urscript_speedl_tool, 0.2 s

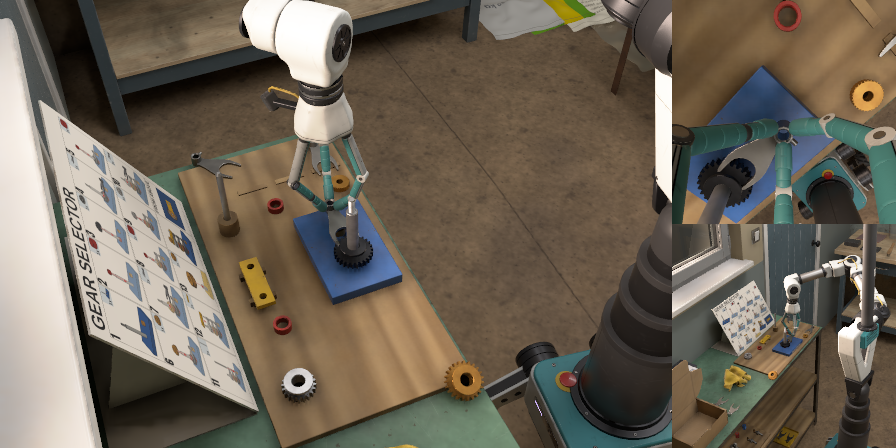R -40 840 832, 1 100 -1, 81 -1 58, 11, tips 0 -12 198, 10 6 199, -11 6 199. Base. Camera 911, -3 73 68, 100 4 0

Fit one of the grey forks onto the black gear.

speedl(in_tool([-0.022, -0.002, -0.002, 0.00, 0.00, 0.00]), a=5)
rq_move(255)
set_thumb([0.000, 0.000, 0.000])
set_index([0.000, 0.000, 0.000])
set_middle([0.000, 0.000, 0.000])
set_base([0.000, 0.000, 0.00])
